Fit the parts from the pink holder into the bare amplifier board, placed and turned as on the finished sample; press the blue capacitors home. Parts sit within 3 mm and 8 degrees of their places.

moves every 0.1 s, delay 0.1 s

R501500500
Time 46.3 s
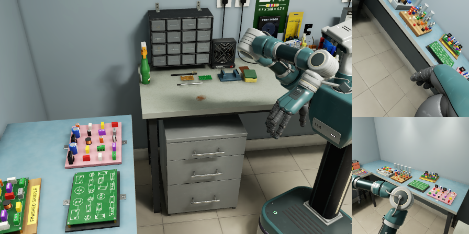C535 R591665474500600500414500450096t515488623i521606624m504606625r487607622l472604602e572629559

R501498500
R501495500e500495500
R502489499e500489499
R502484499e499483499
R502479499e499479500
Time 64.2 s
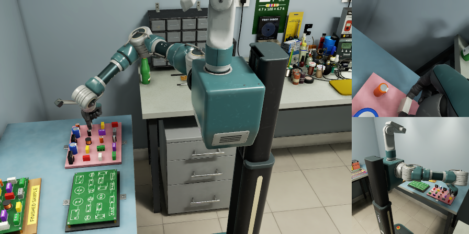C535 R408716551500600499486501599010t515529625i515565626m506543573r490540565l479539558e468635577

R501498499t501519494i502482494m500500497r500500497
R501490499m500500497l501500498
R502481498m500500497r500500497l500500498
R503472495500503501500m500500497r500500497l500500498
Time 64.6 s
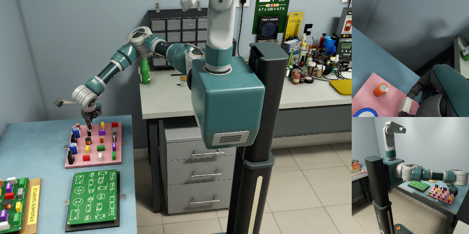C535 R408715551500600499486501599010t515529624i515564625m506544570r490540562l479539556e468634578

R505469488500507501500
R509476473500516500500m500500497r500501497l500501498e485492488
R515488457500525500500
R520496441500534500500m500500497r500501498l500501498e462500463
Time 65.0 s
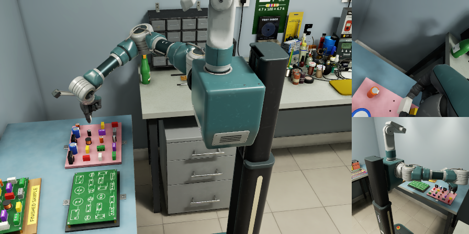C535 R411704544499600499501501600010t515529624i515564625m506544566r490540558l478540553e464631574

R524500433500540499500e460494457
R525499430500543499500e460485452
R525499430500544500500t502518495m500501499r500501499l500501499
R525499430500544500500e474497459
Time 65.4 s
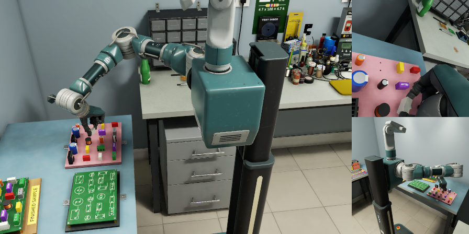C535 R420704519499600500552500585010t515529624i515564625m506544564r490541557l478541552e449628556

R526501431500544500500e480503464
R525500432500543500500t502519494r500502499
R524501435499540500500
R519505448498532500500
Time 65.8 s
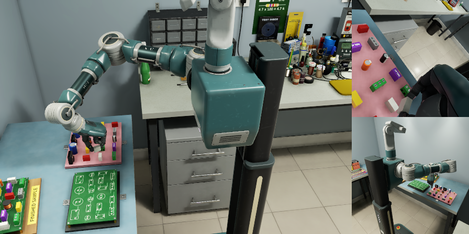C535 R430704492499600501591500542010t515529624i515564625m506545563r490543556l478542551e443630544

R514511463499523500500
R508513480499514500500
R504513491
R501508497
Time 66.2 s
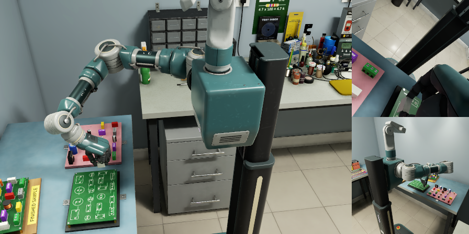C535 R435708479500600501599500515010t515529624i515564625m506545563r490543556l478542551e442634541

hold
R501500499
hold
hold
R502501499
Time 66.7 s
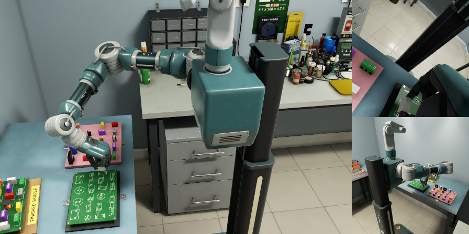C535 R435709479500600500599500515010t515529624i515564625m506545563r490543556l478542551e442635540

R502503498499501499500
R503504497
R502505497499501500500
R501505498
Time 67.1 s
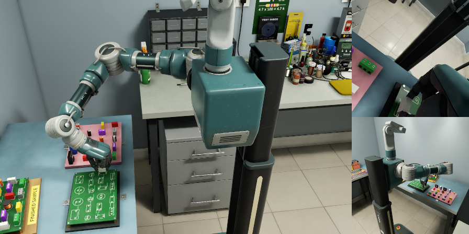C535 R435711478501600499599500513010t515529624i515564625m506545563r490543556l478542551e442636540

R501506499
R501506499
hold
hold
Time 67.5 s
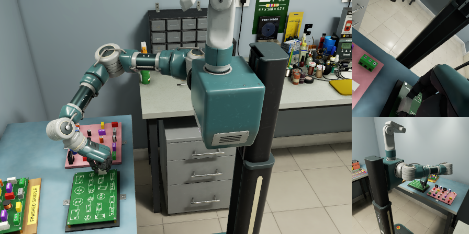C535 R435713478500600499599500513010t515529624i515564625m506545563r490543556l478542551e442637540

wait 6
Rt501513497i502487497
R502500500t500504499i500496499
Rt500499500i500501500
Rt500499500i500501500
Rt500499500i500502500
Rt500498500i500502500
Rt500497500i500504500
Rt501497500
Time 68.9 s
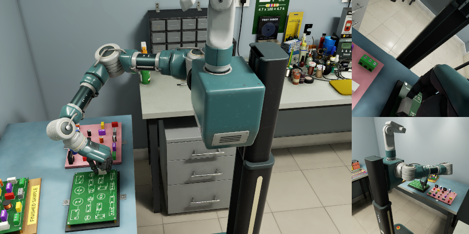C535 R435713478500600499599500513015t515525625i515567626m506545563r490543556l478542551e442637540

Rm500500502r500499501l500499501
Rm500499506r500499502l500500503
R500498499t500501500m500500506r500498506l500499503
R500493499m500500506r500499504l501498506
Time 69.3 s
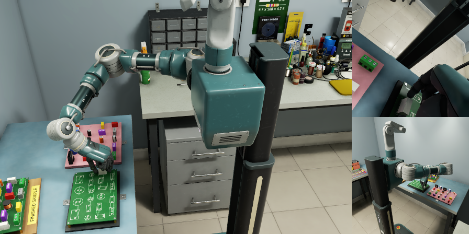C535 R435713478500600499599500513019t515523625i515570626m506544565r490542557l478541552e442637540

R500488500t499498500i500502500m500500502r500499507
R500485503t500496500i500503500m500500502r500499505l500500503
R499487510m500500502r500499503l500500502
R495491525t500498500r500500502
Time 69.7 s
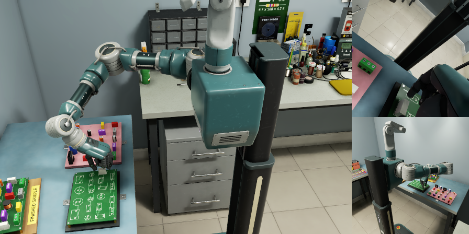C535 R435709479500600499599500513021t515522625i515572626m506544570r490541564l478539558e442635541

R491497541m500500502
R488499555m500500502l501500501
R488500560501499500500
R489502556
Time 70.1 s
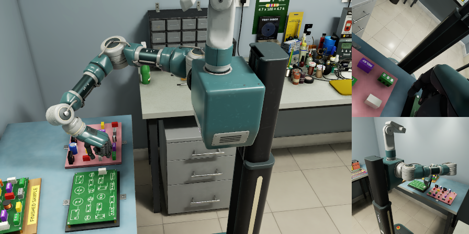C535 R430707497500600498599500513023t515520625i515574626m507544573r490541566l479539559e449633555

R490504547m500500501
R493505531501500501500
R497504516
R500503505
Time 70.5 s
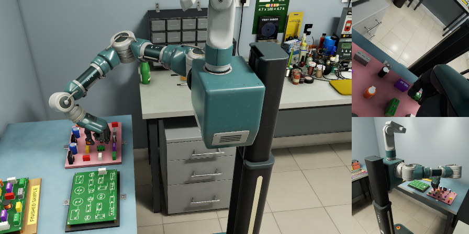C535 R427709513500600499599500514023t515520625i515574626m507544574r490541566l479539560e453633562

hold
hold
hold
R501502499
R501506498
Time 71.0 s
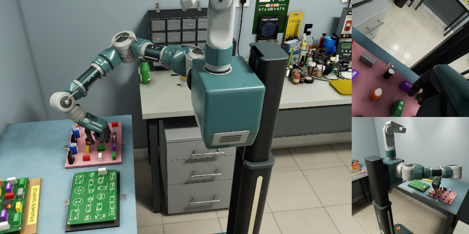C535 R426710514499600499599501514023t515520625i515574626m507544574r490541566l479539560e453633562

R501509498
R501511499e497501496
R502511500e497503496
R501511499501500500500t500503500i500496500
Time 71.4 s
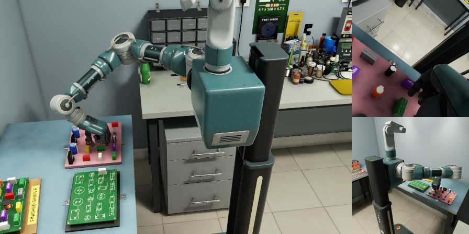C535 R426714514500600499599501514023t515520625i515574626m507544574r490541566l479539560e452634561

R501508499t500506500i500493500
R501505499
Rt500505500i500493500
Rt500501500i500498500
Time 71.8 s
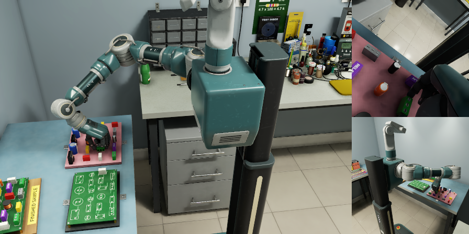C535 R426717514500600500599500514016t515525625i515568626m507544574r490541566l479539560e452636560

Rt500507498i501492498m500500499r500500499l500500499
Rt501513497i502486496m500500497r500500497l500500497
Rt502518495i503482494
Rm500500497r500500497l501500497
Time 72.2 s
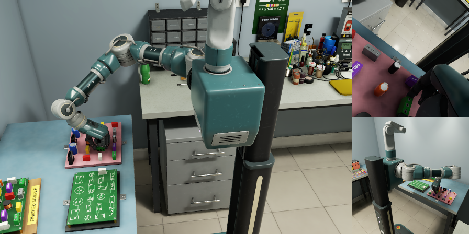C535 R426717514500600500599500514014t515526624i515565626m507544572r490541564l479539557e452636560

R501498499t501519495i502483495m500500497r500500497l501501498
R501490500m500500497l501501498
R501481499m500500497r500500497l500500498
R502472497500498500500
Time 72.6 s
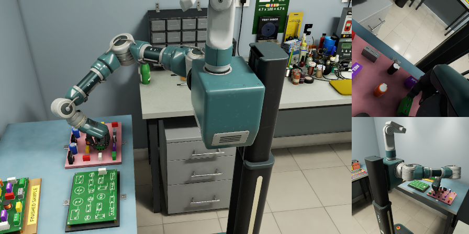C535 R426713514500600500599500514013t515526624i515566626m507544568r491541561l479540555e452634561

R504470493500493500500t502518495i503482494m500500497r499500497l500500498
R507478485500484500500
R511489476500474500500m500500497r500501498l500501498
R514497467500466500500
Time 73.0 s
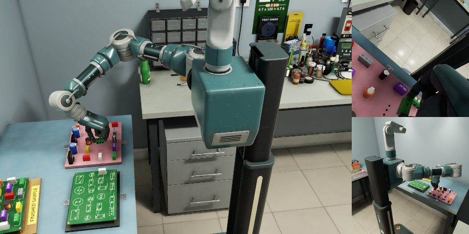C535 R428705511499600500596501528013t515526624i515565625m507544566r490540558l479540553e452631561

R517499463500460500500m500501498r500501498e481496468
R518499461500458500500
R518499461500457500500m500501499r499501499l500501499
R518499461500458500500
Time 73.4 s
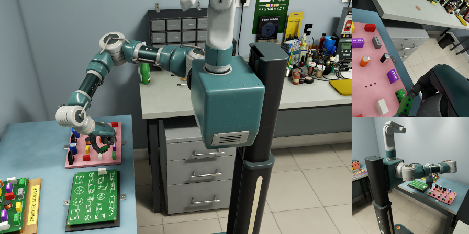C535 R435704494499600499561501579014t515526624i515565625m507545563r490542556l478541551e443629545

R518500461500458500500e485481454
R518499462500459500500e487470450
R517499465500461500500e491475453
R514503471500469500500e494491466
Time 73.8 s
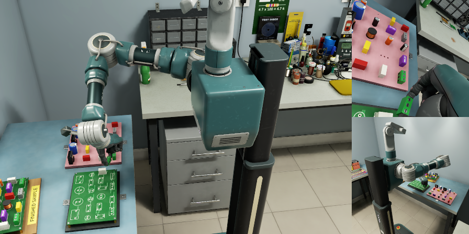C535 R442704480500600499508501600014t515526624i515565625m507545563r490542556l478542551e438621525

R510510480500478500500e496501477
R505512489500488500500e498506486
R503511495500495500500
hold
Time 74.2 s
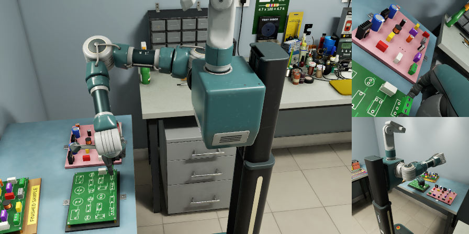C535 R445709474500600500486500599014t515526624i515565625m507545563r490542556l478542551e437622518

R501501500
hold
hold
hold
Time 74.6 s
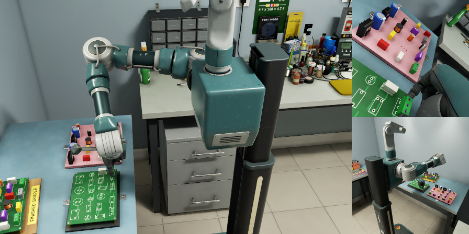C535 R445709474500600499487501599014t515526624i515565625m507545563r490542556l478542551e437623518

hold
hold
R501500499
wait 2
R501501499500499501500
R501503500
R502505502500499502500
R502505502
R501506501
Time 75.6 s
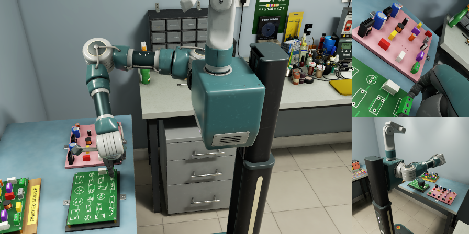C535 R445711475498600499485500599014t515526624i515565625m507545563r490542556l478542551e437623518

R501506500
R501506499
R501505499
hold
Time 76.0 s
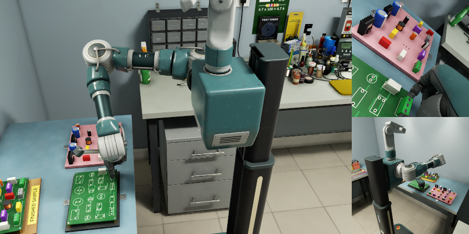C535 R445713475498600499486500599014t515526624i515565625m507545563r490542556l478542551e437625518

hold
R501500499
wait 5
Rt501512497i502488497r500501500
Rt500503499i500497499r500501500
Rt500499500i500501500r500499500
Rt500499500i500501500r500499500
Rt500498500i500501500
Rt500497500i500502500
Rt500495500i500505500m500499503r500499502l500499501
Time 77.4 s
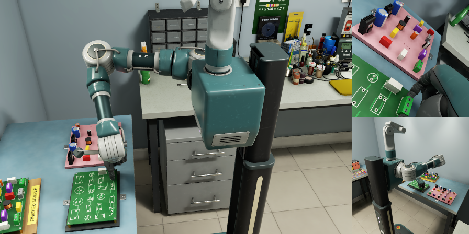C535 R445713475498600499486501599017t515524624i515568626m507545563r490542556l478542551e437625518

Rt500497500m500499507r500498503l501497503
Rm500498507r500499506l501498505
Rm499499507
R501497500r500500503l500500502
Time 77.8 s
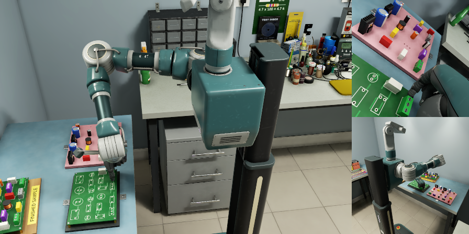C535 R445713475498600499486501599022t515521624i515573626m507543570r490540561l479539555e437625518

R501491500r500500502l500500502
R501485499t500502500i500497500m500501502r500500504l500500504
R501482500t501507499i501492499m500501501r500500502l501500503
R498484504t500501500i500498500m500501501r500500502
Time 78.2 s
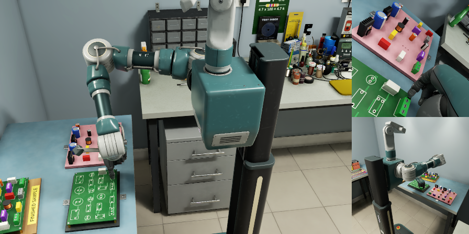C535 R445710475498600499485501599021t515521624i515572626m506543573r490540565l478539558e437622519

R491491516m500500501l500500501
R482497530
R472500546500500499500t500499500
R466501553
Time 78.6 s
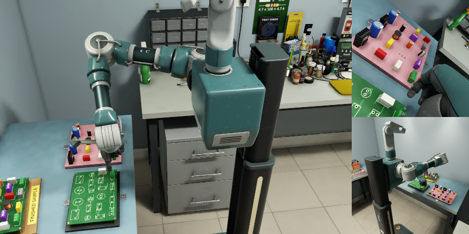C535 R440706483498600499485501599020t515522624i515571626m506543574r490540566l478539560e439619531

R470505548
R479509535501500500500
R490512517
R497511505
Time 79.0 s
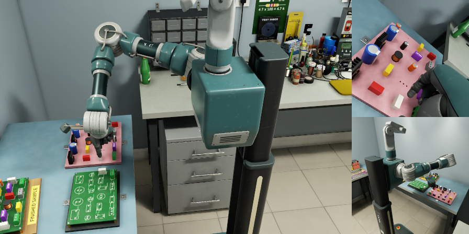C535 R428709501499600499486501599020t515522624i515571626m506543574r490540566l478539560e443619544

R500507500
hold
hold
hold
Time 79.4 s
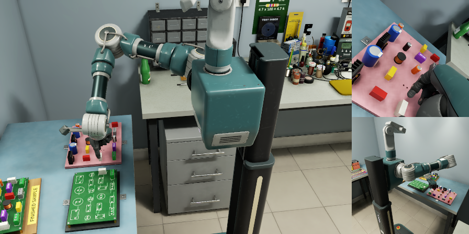C535 R428712501499600499485500599020t515522624i515571626m506543574r490540566l478539560e443620544

R502504500
R503508501500499499500
R503511501
R501510500t500502500i500496500
R500507499t500504500i500494500
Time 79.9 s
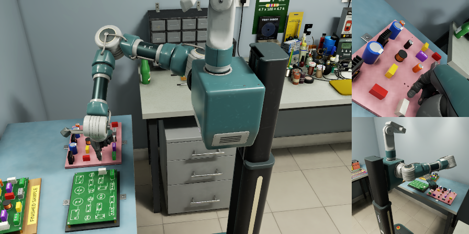C535 R429714502500600499485501599020t515522624i515571626m506543574r490540566l478539560e443622544

R501504499t500504500i500494499
Rt500504500i500494499
Rt500504500i501494500
Rt500501500i500498500
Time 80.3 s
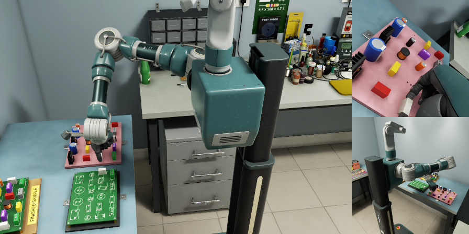C535 R428717502500600499485501599013t515526624i515565625m506543574r490540566l478539560e443623543

Rt500508498i501493498m500500498r500500498l501500498
Rt501514496i502487495m500500497r500500497
R501495499t501516495i502485494m500500497l501500497
R500487499t501517495i502483494m500500497r500500497l501500497e501489500
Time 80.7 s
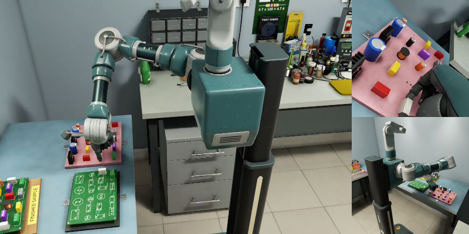C535 R428717502500600499485501599011t515527624i516563625m506544573r490540564l479539558e443623543

R501476497500502500500i502484495m500500497r500500497e502484501
R502468493500504500500m500500497r500500497l500500498
R504469481500511500500m500500497r500500497l500500498
R506477465500521500500
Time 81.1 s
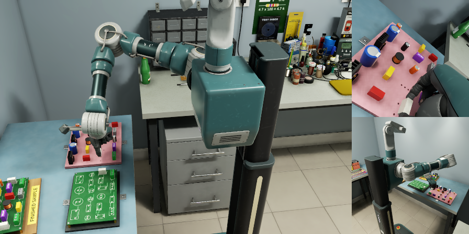C535 R429707500500600499488501599010t515528624i515563625m506544569r490540560l479539555e443616542

R509488449500531500500t502516496m500500497r500501497l500501498
R512495438500538500500
R513499433500541500500m500500497l500501498e488516447
R514500431500542500500
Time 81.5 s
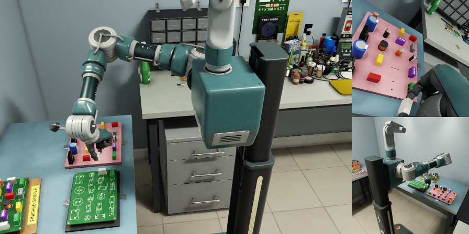C535 R432702480500600500532500595011t515528624i515563625m506544566r490541558l479540553e438621524

R513500431500543500500m500501498r500501499l500501499
R513500432499543500500
R513500433499543500500
R513500434499542500500r499502499l500501499
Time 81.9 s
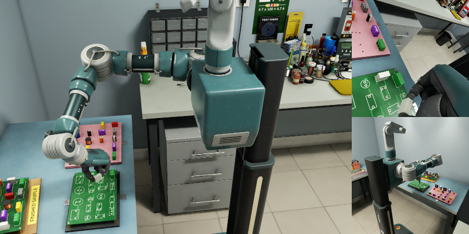C535 R437702456500600500575500566011t515528624i515563625m506545563r490541557l478541551e437626509

R511504443499536500500
R508512456499528501500
R505518473499518501500
R502519488
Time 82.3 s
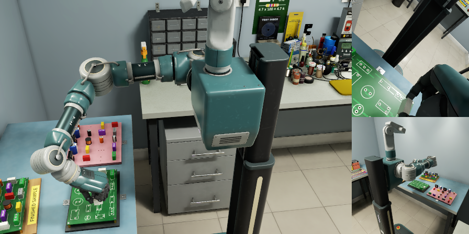C535 R442705431501600500598499519011t515528624i515563625m506545563r490543556l478542551e438634497

R501515497499502501500
R500508500
hold
hold
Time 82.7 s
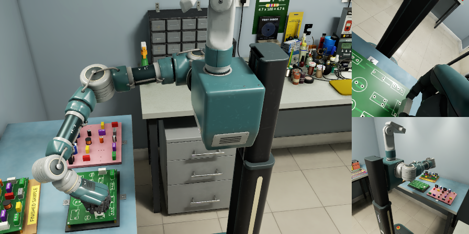C535 R442710430500600500599500515011t515528624i515563625m506545563r490543556l478542551e438636496

hold
hold
R501500500
R501500501
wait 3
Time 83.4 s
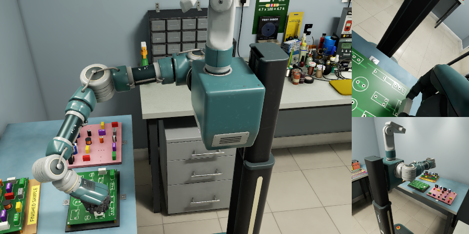C535 R442710430500600499599500515011t515528624i515563625m506545563r490543556l478542551e438636496

hold
R501501500501500500500
R502502500
R502504500501500499500
R501505500
R501506500
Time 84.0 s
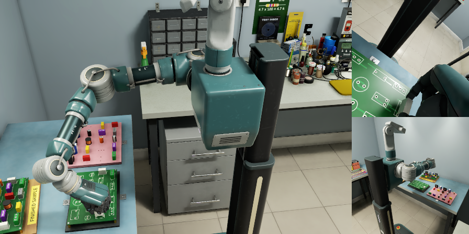C535 R442711430501600500599499515011t515528624i515563625m506545563r490543556l478542551e438637496

R501506500
hold
hold
hold
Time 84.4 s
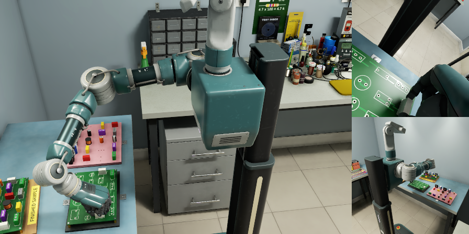C535 R442713430501600501599499515011t515528624i515563625m506545563r490543556l478542551e439638495

Rt501509498i501491498
Rt500501500i500499500
Rt500499500i500501500
Rt500498500i500501500
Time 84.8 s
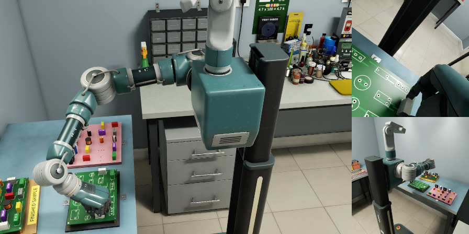C535 R442713430501600500599499515013t515526624i515565625m506545563r490543556l478542551e439638495

Rt500498500i500502500
Rt500498500i500502500
Rt500497500i500503500
Rt500498500i500503500m500500502r500499504l500498503
Rt500499500m500499507l500499503
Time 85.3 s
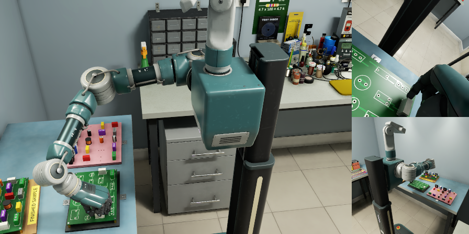C535 R442713430501600500599499515018t515523624i515568625m506545563r490543556l478542551e439638495

Ri500502500m500498508r500498507l501498506
R501497500m500499507r500500504l501499503
R501489500m500500505r500501503
R501483502t500505500i500494500r500499504l501499504
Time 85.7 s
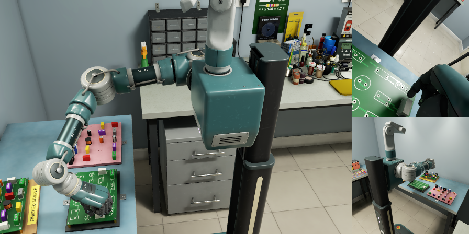C535 R442711430501600500599499515019t515523624i515571626m507543572r490542563l478540556e438637496

R500480506i500494500e498484508
R500484517t500505500
R499490535i500496499
R498498554t501508498i501491498m500500498r500500498l500501498
